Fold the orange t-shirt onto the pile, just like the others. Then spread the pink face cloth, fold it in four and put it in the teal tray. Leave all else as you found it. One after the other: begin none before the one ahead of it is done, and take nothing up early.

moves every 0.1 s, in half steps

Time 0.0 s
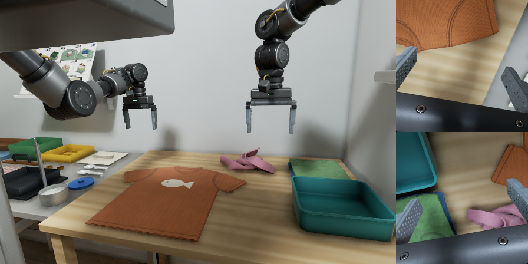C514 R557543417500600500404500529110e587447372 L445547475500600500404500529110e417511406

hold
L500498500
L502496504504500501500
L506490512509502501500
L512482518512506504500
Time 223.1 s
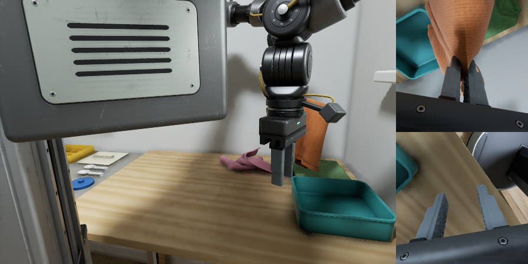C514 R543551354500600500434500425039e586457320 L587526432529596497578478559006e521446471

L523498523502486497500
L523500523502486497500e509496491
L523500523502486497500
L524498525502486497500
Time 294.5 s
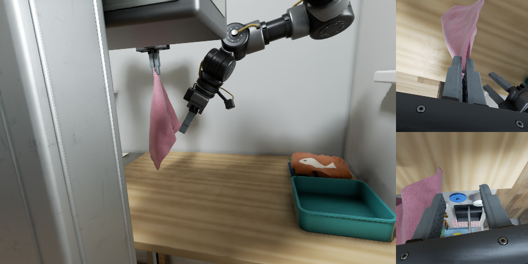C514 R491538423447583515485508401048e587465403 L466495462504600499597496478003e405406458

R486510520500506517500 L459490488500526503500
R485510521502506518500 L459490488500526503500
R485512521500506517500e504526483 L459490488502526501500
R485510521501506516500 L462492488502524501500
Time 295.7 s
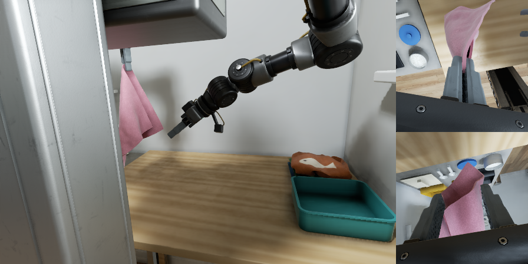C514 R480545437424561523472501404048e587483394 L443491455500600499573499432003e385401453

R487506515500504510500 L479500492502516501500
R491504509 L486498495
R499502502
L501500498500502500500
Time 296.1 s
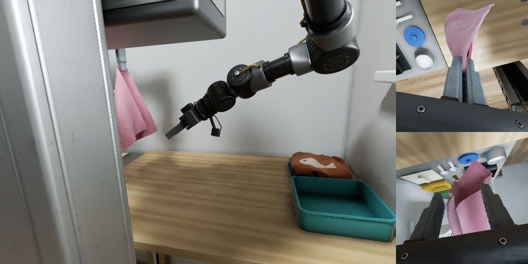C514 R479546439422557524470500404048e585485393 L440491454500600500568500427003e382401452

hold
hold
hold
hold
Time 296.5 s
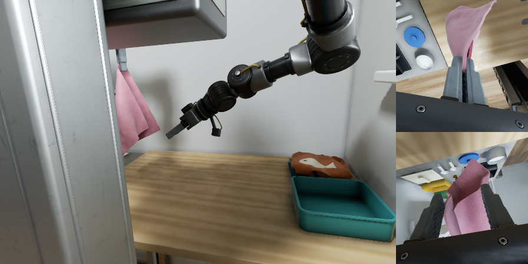C514 R479546439422557525470500405048e585485393 L440491453500600500568500427003e382401452

hold
hold
hold
hold
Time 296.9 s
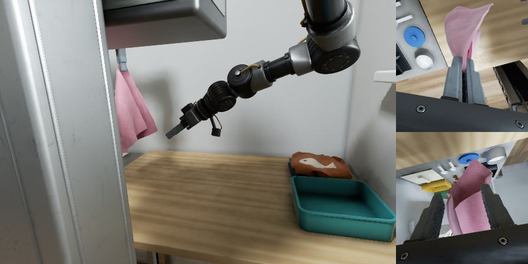C514 R479546439422557525470500405048e585485393 L440491453500600500568500427003e382401452

hold
hold
hold
hold
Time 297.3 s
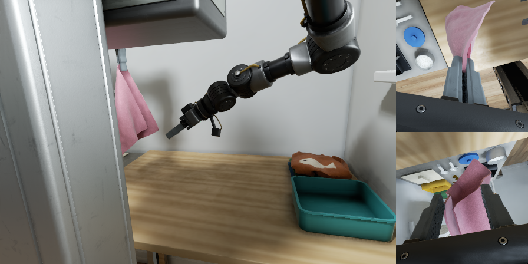C514 R479546439422557525470500405048e585485393 L440491453500600500568500427003e382401452

hold
hold
hold
hold
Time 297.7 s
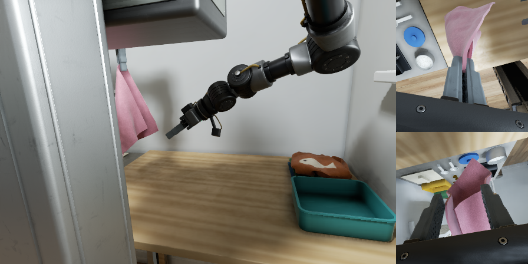C514 R479546439422557525470500405048e585485393 L440491453500600500568500427003e382401452

hold
hold
hold
hold
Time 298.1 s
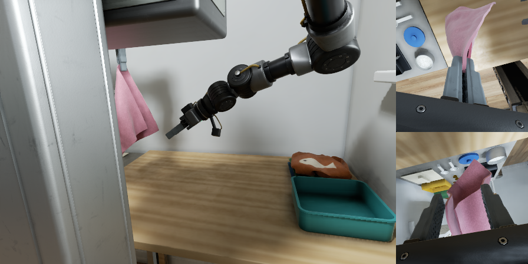C514 R479546439422557525470500405048e585485393 L440491453500600500568500427003e382401452

hold
hold
hold
hold
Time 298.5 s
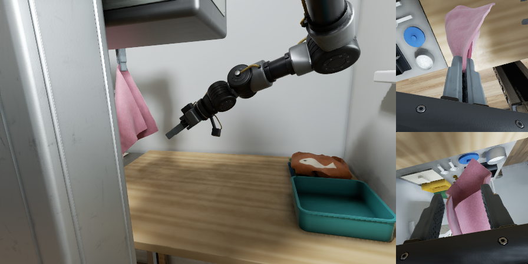C514 R479546439422557525470500405048e585485393 L440491453500600500568500427003e382401452

hold
hold
hold
hold
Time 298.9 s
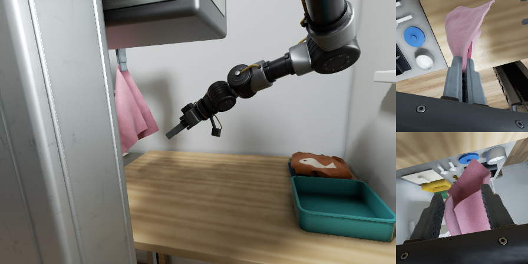C514 R479546439422557525470500405048e585485393 L440491453500600500568500427003e382401452

hold
hold
hold
hold
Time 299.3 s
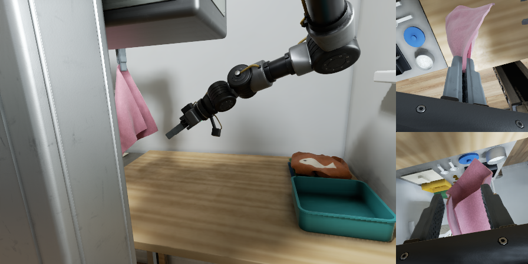C514 R479546439422557525470500405048e585485393 L440491453500600500568500427003e382401452

R497496505500500503497
R494494513503500507496
R490492517503500510500
R491490520503500510494
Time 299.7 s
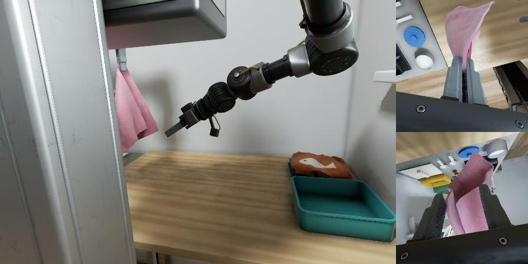C514 R477545442419553525470500404041e584486393 L440491453500600500568500427003e382401452

R489490522503500510500
R489490522502500511497
R488490524504500512500
R488490524504500512500
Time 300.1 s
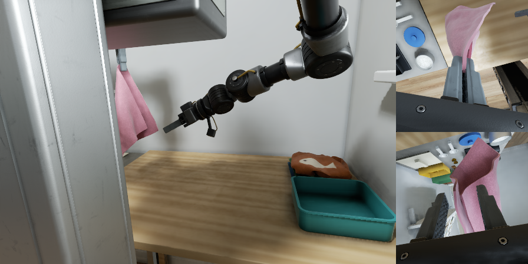C514 R475543447415545526471500404038e582488394 L440491453500600500568500427003e382401452

R489490522505500511500
R491490520503500510496
R491492516501500508500
R492492514503500507500
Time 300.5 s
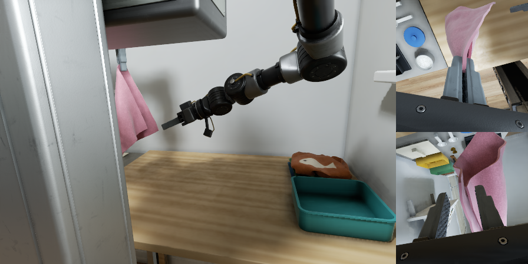C514 R473541451412539527471500404034e579490394 L440491454500600500568500427003e382401452

R496496509502500504500
hold
hold
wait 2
R493502503
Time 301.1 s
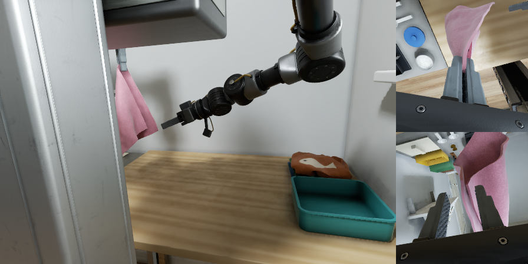C514 R472540452411538527471500404034e579490395 L440491453500600500568500427003e382401452

R487504505500500500497
R481504506
R478506507
R477506505500502500500e480502511
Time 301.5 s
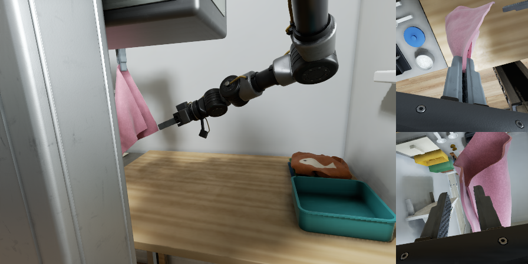C514 R469541454411538527471500404031e575491396 L440491454500600500568500427003e382401452

R475506507500502500496
R477506508
R478508507
R481506506
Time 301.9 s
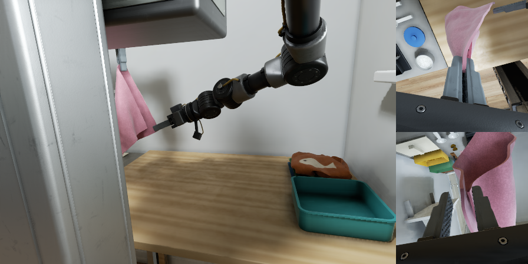C514 R463543455411537527470500405027e570492398 L440491453500600500568500427003e382401452

R485504504
R492502501
hold
hold
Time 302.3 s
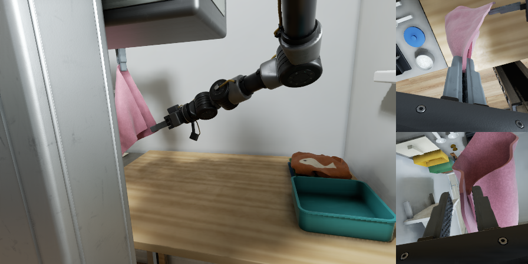C514 R461544456411538528470500405027e568493399 L440491453500600500568500427003e382401452

R500500500500500500488
hold
hold
hold
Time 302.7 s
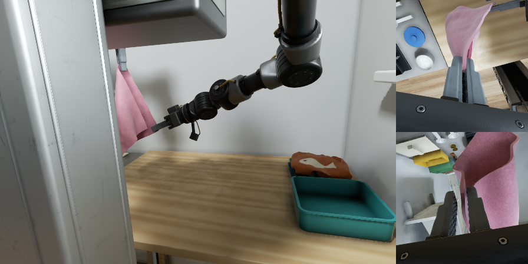C514 R461544456411538528470500405015e568493399 L440491454500600500568500427003e382401452

R501498498500500500492
hold
R500500500
hold
R500500500500500500495
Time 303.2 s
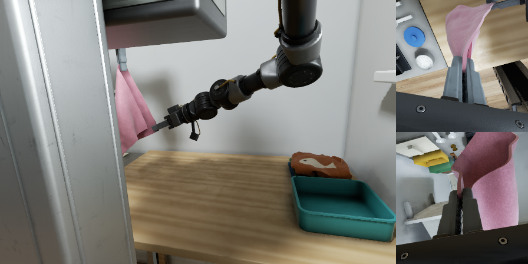C514 R461544456411538528470500405004e568493399 L440491453500600500568500427003e382401452

hold
hold
hold
hold
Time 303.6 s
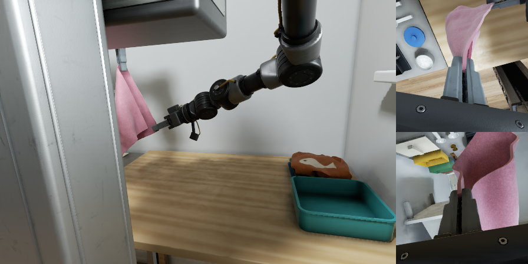C514 R461544456412538528470500405002e568493399 L440491454500600500568500427003e382401452

hold
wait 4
R510498503500500497500 L503500507500504497500
R521496505497500493500 L504502512502508494500
R525496506497500490500 L504504512502510494500
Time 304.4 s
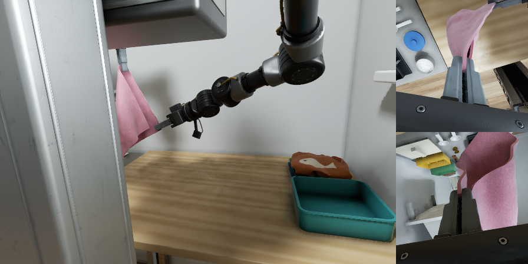C514 R464543457413541527470500405002e570491399 L441491455503600501565499424003e381402452

R527496504496500488500 L505506513502512494500
R528494505496500488500 L506506516501512491500
R531494508496500488500 L506506516503512490500
R533494506496500488500 L506508516504514491500
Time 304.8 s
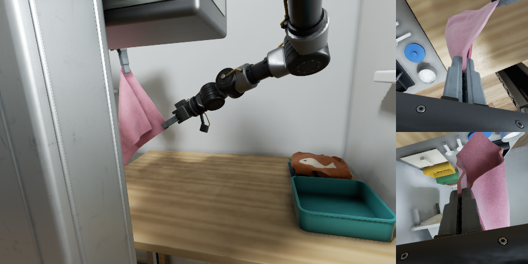C514 R471542458417549526470500405002e573486401 L442493459509600502558496419003e378405452

R533492506496498488500 L507508517503516490500
R534492507495500487500 L509508519503516490500
R536492508494500484500 L508510520503514490500
R537490509496500485500 L509512519503516490500
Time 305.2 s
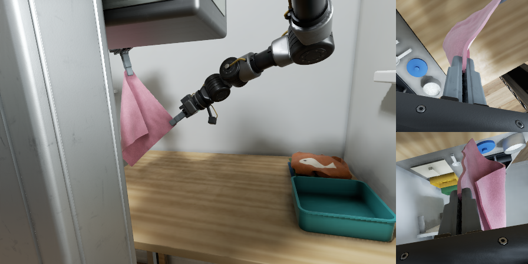C514 R479540460423559524470500405002e577479403 L444495463517599502548493412003e374408452

R537488509496500485500e513456516 L509512521503516490500
R537488507494500484500 L511512523503516490500
R539486508494498484500 L509512521503518490500
R537486509494498484500 L512514521504518488500
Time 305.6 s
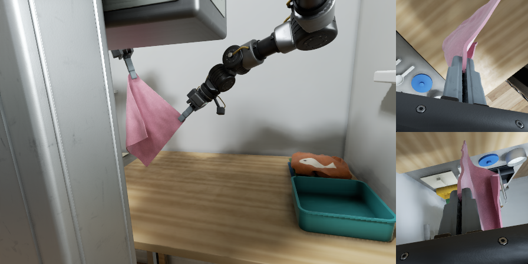C514 R487537462430568522470500404002e579470406 L446498468525597501535492407003e372413453

R539486511494500484500 L512514521504518488500
R537484509496500482500 L514516522504518488500e492516501
R537484509494500481500 L514516522502518487500e496516502
R537484509494500481500 L514516522502518487500
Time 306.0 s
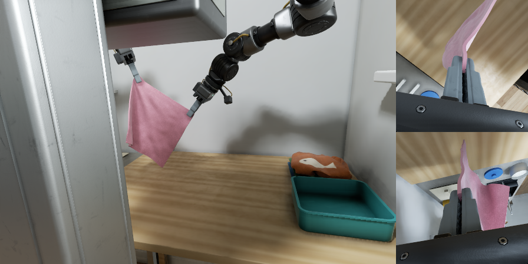C514 R496534464440578519470500405002e580461409 L449502473534594498521491403003e370417453

R536484511494500484500 L515518523504518488500
R535482510494500484500 L515518523504518488500
R535482510496500482500 L517518522504516488500
R535482510496500482500 L518518520504516488500
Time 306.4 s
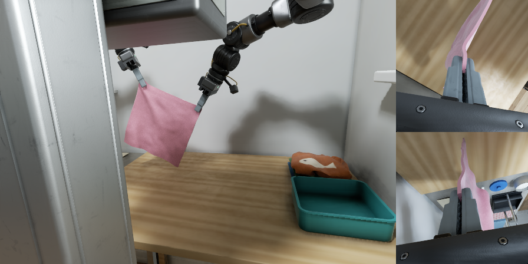C514 R503530466451585516470501405002e579453412 L453506478542591496507492401003e370422454

R532482510493500483500 L518518520504518488500
R530484509494500484500 L518518520503518490500
R529482511494500484500 L518518520503516490500
R529482511494500484500 L517518517503516490500
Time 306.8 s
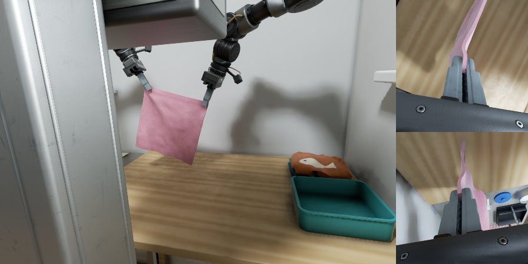C514 R510526469461591512470500405002e575445414 L457510482549587492494494400003e372427456

R527482510496500485500 L517516517503516490500
R524484507496498485500 L517516517503514490500
R523486509496498485500 L518516516503514490500
R520484509496500488500 L517516514501514491500
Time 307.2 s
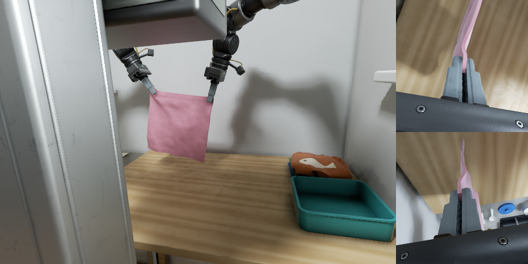C514 R515523471471595509471500404002e571439417 L461514486554583487482496402003e376431458

R520486507496500488500 L515514513503512492500
R521486508496500488500 L517514514503512492500
R517486507496500488500 L516512512503512492500
R517486507497500490500 L515512510502510494500
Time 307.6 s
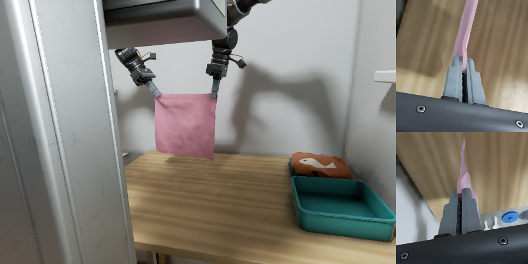C514 R519520473480598507471500404002e567434419 L464517489558580483474499404003e380435459

R513488506497500490500 L513510509502508494500
R508494503 L508506506501506496500
hold
hold
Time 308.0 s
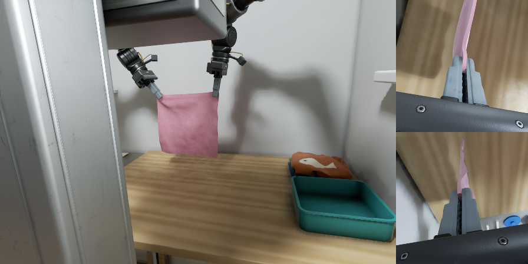C514 R521519473483598505471500404002e564433420 L466518490559578481470500405003e383437460

hold
hold
hold
R500512497501500498500 L497512498502500501500
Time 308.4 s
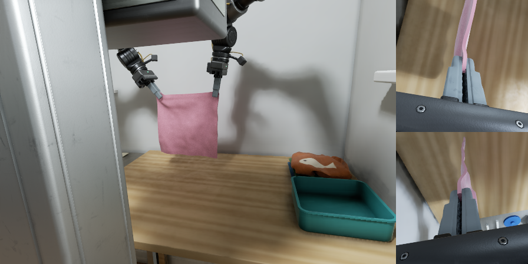C514 R521519473483598506471500404002e564433420 L466519490559579482470500404003e383437460

R499526492 L496526492503500502500
R496530488503500500500 L495532489504500501500
R496530488504500498500e508510499 L495532489504500501500
R498530486504500498500 L496530485504500501500
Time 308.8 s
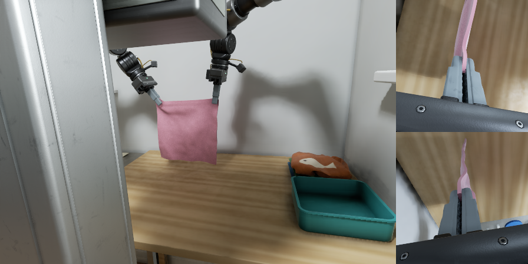C514 R520526471484598508471503404002e565436419 L465526488559579484471502404003e382440460

R497530483504500498500 L494530484506500502500
R495530479504500498500 L491530481
R493528478504500498500 L492528477506500502500
R493524475504500498500 L491524474506500502500
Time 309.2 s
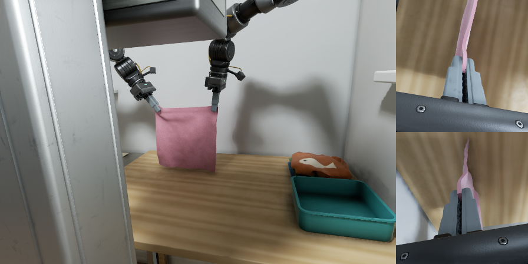C514 R519532467485598510471506405002e568440418 L464532483558581488471506405003e379443459

R492522470506500499500 L489524470506500502500
R491522464506500499500 L488522465507500500500
R491522461507500497500 L488520462507500500500
R487520459507500497500 L487520459507500500500
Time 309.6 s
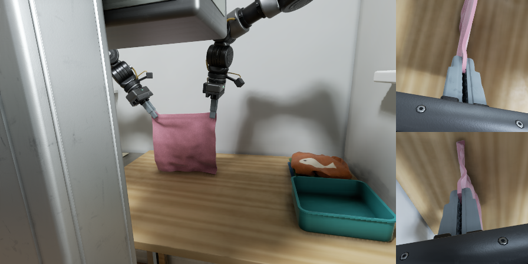C514 R516537459487598515471511405002e571444417 L461537476557581492471510405003e374446457

R487522456506500499500 L487522456507502500500e480508491
R489524457506500499500 L486522458507500500500e481510492
R489524457507500497500 L487524459506500499500e478514489
R489528457505500496500 L486528458506500499500
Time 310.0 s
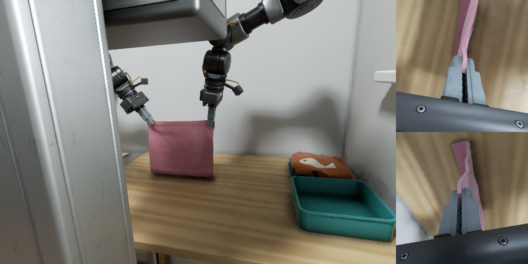C514 R513542449488597519471515406002e573448415 L458542466558582495471515405003e370449455

R487528459505500496500 L485528460507500500500
R487530459507500497500 L486530461507500500500
R489530457507500497500e496520499 L487530459507500500500
R490530459506500499500 L487530459507500500500
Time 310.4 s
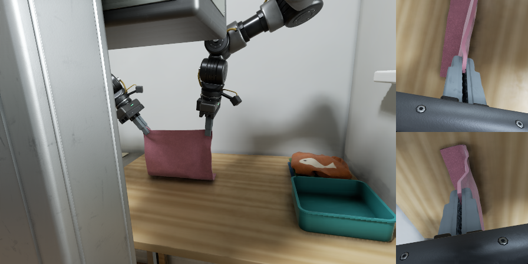C514 R511549440489597524471520406002e572453415 L456549458558582499471520406003e366454452

R487532459506500499500 L487532459507500500500
R489534460507500497500 L486534461507500500500
R488534462507500497500 L485534462507500500500
R489536463507500497500 L488534462507500500500
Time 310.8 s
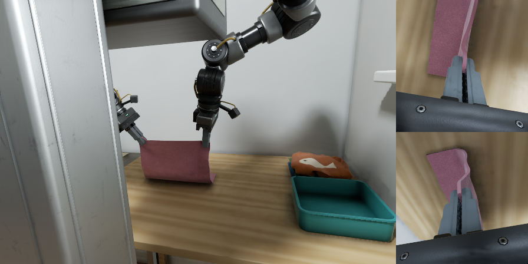C514 R508557432491595528471524407002e571461414 L453557449558582504471524407003e363460449

R491536464 L488536465506498499500
R491536464504500498500 L490538466506498499500
R491538464507500497500 L490538466507500500500
R490538469e485536494 L490536469
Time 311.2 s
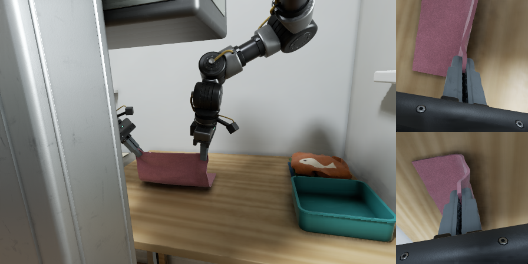C514 R506565424492594532471528408002e568470412 L450565441558581507472528408003e361468446

R492538470504500498500 L489538470504500501500e499530487
R492538470504500498500 L489538470507500500500e500532486
R492538470506500499500 L491536471
R492536470506500499500 L491536471504498501500
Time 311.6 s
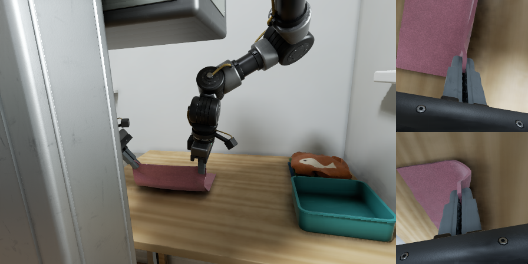C514 R504574418493594535472531409002e565478410 L448573435558581510472531409003e361475442

R494534471504500498500 L491536474504498501500
R493536475 L491536474504500501500
R495536477 L490534476504500501500
R495532477503500500500e499534480 L491534479503498502500
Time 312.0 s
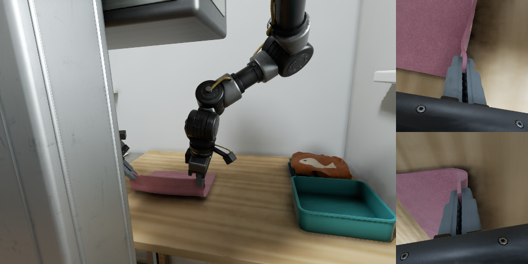C514 R502581412493593536472533410002e563486406 L446581429557581512472533410003e361483438

R495532477e505540472 L493532478
R496530478e501534474 L493530478503500502500
R495528479e496524482 L493528478503500502500
R493526478e499526480 L492526477502498504500
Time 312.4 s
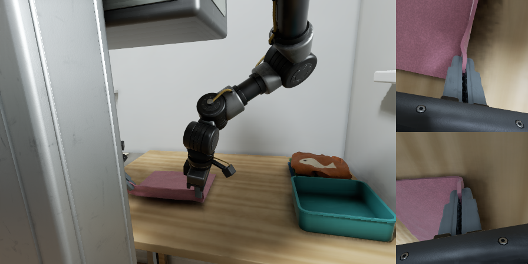C514 R500588407493593537472534410002e563493402 L445588424556582514472534410003e362488435

R493524478e504530473 L491524479
R495520479e501524478 L492520480502498504500
R497518480501500498500e496516488 L494518481
R498510489 L496510488
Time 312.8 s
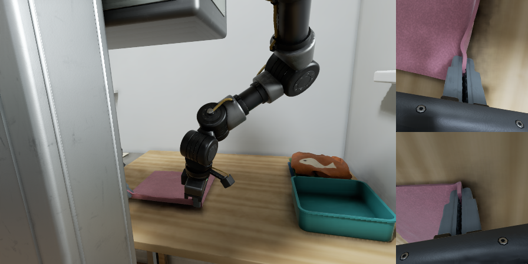C514 R499592403494593537472534410002e563498397 L444592420554583515472534410003e363492433

R500502497
hold
hold
R500500500502500501510 L497502500500500503510
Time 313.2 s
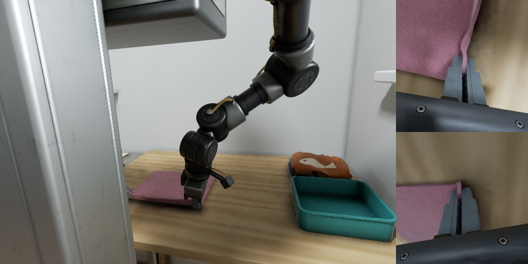C514 R499592403494593537472534410002e563498397 L444592420554583515472534410003e363493432

R501498498502500501509 L498500499500498503508
hold
R498496499500500500503 L501498498500500500503
L500496497
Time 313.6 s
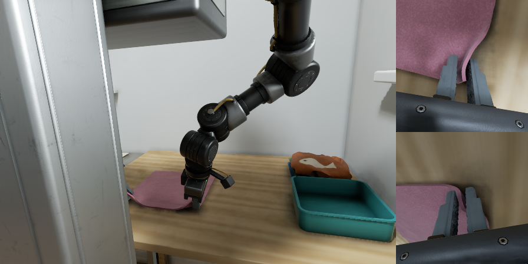C514 R499592402493592537472534410015e563498397 L444592419553583515472534410016e363493432

R500498497500498500509 L500496497498500499507
R499498494 L498498496
R497498490499500502506 L496498492499500502506
R496496488 L496496488
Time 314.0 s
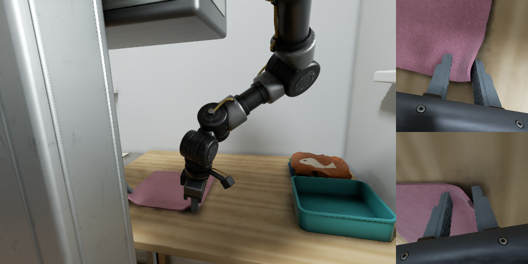C514 R498591401493593537472534410026e563498397 L443592418553584515472533410026e362493432

R498494486498500499505 L496494488499500502505
R498494489497500500500 L495494489499498504500
R497492490497500500500 L494492491498498506500
R497490490493500500500 L497490490497498508500
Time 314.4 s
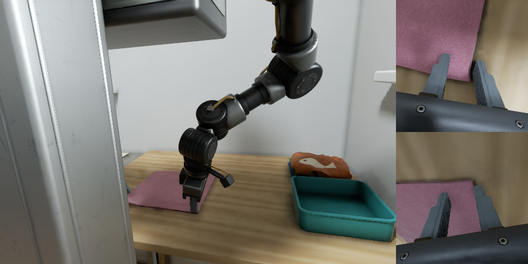C514 R498590398493593535472532409031e564500396 L442590416550586514472531409031e361492432

R497488490491502499500 L496488492495498511500
R497486490491502499500 L497484490494498513500
R497484490491502499500 L496482492495496514500
R497482493490500500500 L497482493494496515500
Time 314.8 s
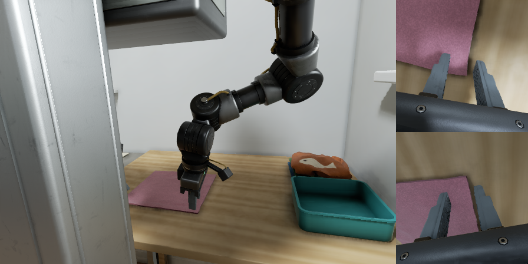C514 R497586396493596528472525407031e564502393 L441586414541591512472525407031e363490435

R498482496488500499500 L497482493492498514500
R498484499488502496500 L498484496494498515500
R498486499487502498500 L497486500493498517500e531490525
R499488502487500498500 L499488502492498519500e541490529
